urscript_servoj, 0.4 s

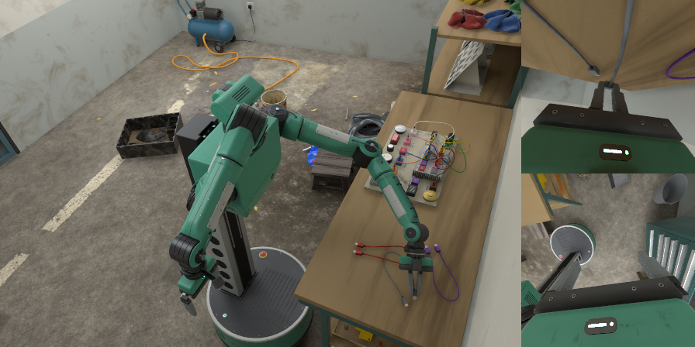R joints 153 -10 102 124 32 64 88, 262 -539 419, 0 0 -100, 0 -100 0, 110. L joints 72 14 -95 56 121 -33 126, 765 -50 47, 24 -72 -65, 95 32 0, 15. Torso joints 685. Base. Camera 823 -963 1471, -42 60 -68, 87 48 -12
servoj([2.6660, -0.1797, 1.7867, 2.1596, 0.5658, 1.1174, 1.5421]) # right
rq_move(0) # right
servoj([1.2547, 0.2483, -1.6608, 0.9713, 2.1058, -0.5756, 2.1924]) # left
rq_move(221) # left
set_torso([0.685])
set_base([0.000, 0.000, 0.0000])

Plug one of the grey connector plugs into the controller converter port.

servoj([2.6669, -0.1808, 1.7854, 2.1586, 0.5645, 1.1196, 1.5426]) # right
servoj([1.4791, 0.3345, -1.7489, 1.1615, 2.0941, -0.8443, 2.2485]) # left
rq_move(255) # left
set_torso([0.684])
